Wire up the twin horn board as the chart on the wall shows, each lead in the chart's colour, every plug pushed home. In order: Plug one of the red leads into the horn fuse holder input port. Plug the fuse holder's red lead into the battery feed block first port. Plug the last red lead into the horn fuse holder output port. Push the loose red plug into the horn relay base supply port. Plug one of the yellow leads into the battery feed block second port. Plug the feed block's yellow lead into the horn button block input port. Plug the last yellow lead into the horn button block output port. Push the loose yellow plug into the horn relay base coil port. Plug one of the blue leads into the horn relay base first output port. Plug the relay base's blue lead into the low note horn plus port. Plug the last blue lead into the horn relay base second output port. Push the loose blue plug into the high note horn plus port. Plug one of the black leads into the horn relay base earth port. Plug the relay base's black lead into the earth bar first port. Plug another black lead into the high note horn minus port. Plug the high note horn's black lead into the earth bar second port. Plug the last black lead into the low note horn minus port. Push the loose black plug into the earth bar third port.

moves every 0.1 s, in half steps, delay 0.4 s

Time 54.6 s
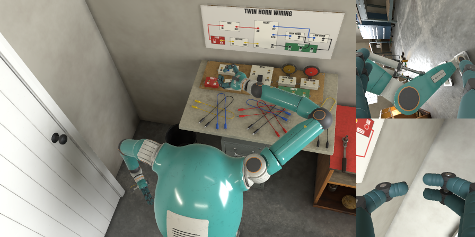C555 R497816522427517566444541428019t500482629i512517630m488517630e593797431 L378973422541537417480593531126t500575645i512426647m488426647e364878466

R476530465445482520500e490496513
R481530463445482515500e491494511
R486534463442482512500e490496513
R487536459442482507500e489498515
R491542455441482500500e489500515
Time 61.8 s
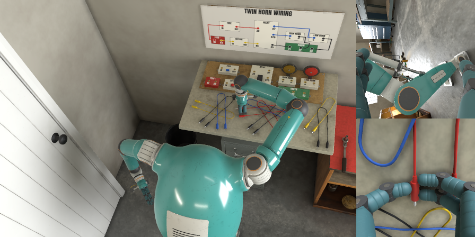C555 R522872506500600501499501400008t500486628i512511630m488511630e577809454 L378973421541537417480593531126t500575645i512426647m488426647e364878466

hold
hold
hold
R504472502500496500500t500505498i500496499m500497499
R509446504499488502500t500508495i500494497m500494497
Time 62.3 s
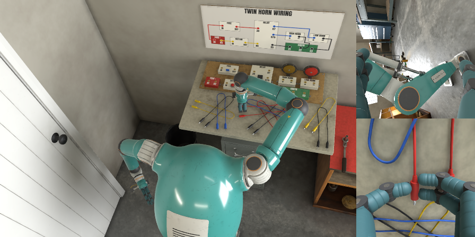C555 R522868507500600502499502400007t500486629i512511630m488510631e577808454 L378973422541537417480593531126t500575645i512426647m488426647e364878466

R515440505499466502500t500510494i500492496m500493496
R517450505498442504500
R517456505497430503500m500493497
R519458506498428499500t500509494i500492496m500492496e500486496
R519458506502426496500t500511494i500491496m500491496e497480497
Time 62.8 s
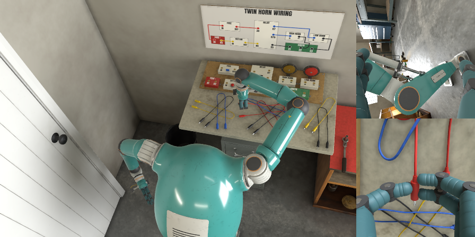C555 R524859507499600501511501401005t500488628i512510630m488510630e578804453 L378973422541537417480593531126t500575645i512426647m488426647e364878466

R521458507504424495500t500509495i500492497m500493497
R521458507505424493500t500510494i500491496m500492497
R522460505508426492500t500511492i500490494m500491495
R522458505511426490500t500509494i500492496m500493496
R523458503514426489500t500509495i500491495m500491495
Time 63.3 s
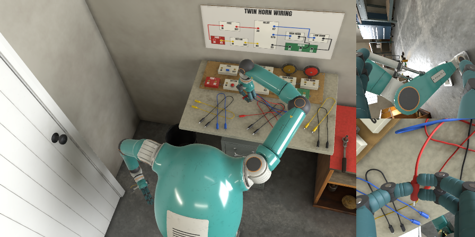C555 R529847509499600501570501429004t500488628i512510631m488509630e578801452 L378973422541537417480593531126t500575645i512426647m488426647e364878466

R523458503518430488500
R523460502520436489500
R525458502525438487500
R526458501528440486500t500509495
R526456501530446487500e539494447
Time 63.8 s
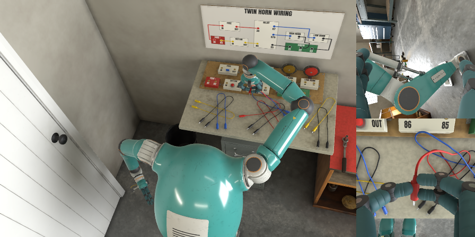C555 R535836510504599514599498488004t500488628i512509631m488509630e581797447 L378973422541537417480593531126t500575645i512426647m488426647e364878466

R526456501532450486500i500490495e538494443
R525456498538456484500
R525456498541460481500i500491496
R525454498541466476500t500511494i500490495m500490495
R526452496543472473500t500510495i500491495m500491496
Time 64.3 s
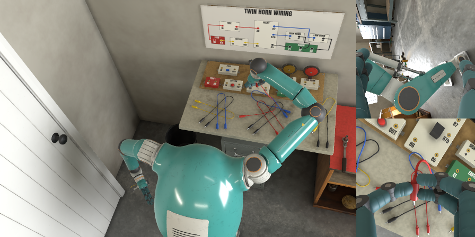C555 R542824511502591542591481536004t500488629i512509631m488509630e590796435 L378973422541537417480593531126t500575645i512426647m488426647e364878466

R522454494544480469500
R519458495543486467500t500510494i500490494m500491495
R518458495538490462500i500491495
R518458495537492460500
R517456492536496457500
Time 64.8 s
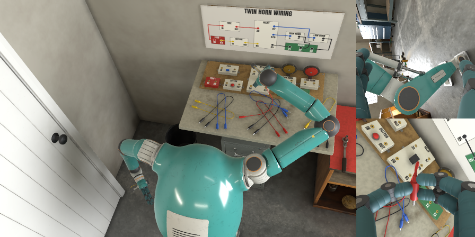C555 R549811511504567574570445546004t500488629i512509631m488509631e599797419 L378973422541537417480593531126t500575645i512426647m488426647e364878466

R515454491532500457500
R516442488523500467500
R518430484513500480500e497480477
R518416479
R512410477501502498500
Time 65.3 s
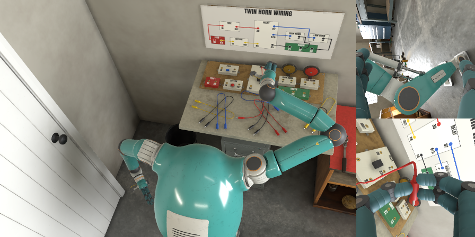C555 R554799510518534592539411525004t500488629i512509631m488509631e601797411 L378973422541537417480593531126t500575645i512426647m488426647e364878466

R507408475
R501408472
R496410474
R493410477
R494420484e481468518
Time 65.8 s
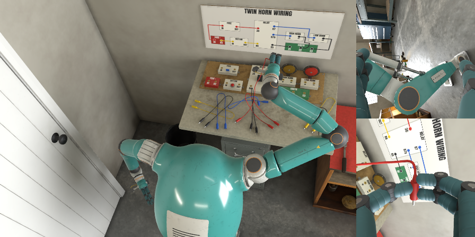C555 R558777504521526594531407519004t500488629i512509631m488509631e600791407 L378973422541537417480593531126t500575645i512426647m488426647e364878466

R496430489e480468515
R498442495
R499454497
R500474500
R500490500i500490495
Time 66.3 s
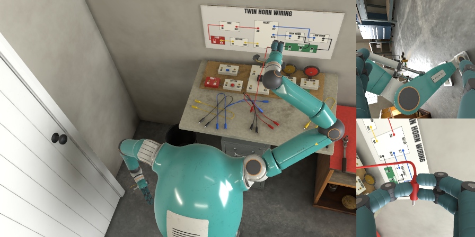C555 R556754499521526594531407519004t500488629i512509631m488509631e595783412 L378973422541537417480593531126t500575645i512426647m488426647e364878466

Rt500512493i500489494m500490494
R500500500t500513492i500488493m500489493
Rt500514492m500488493
Rt500514491
hold
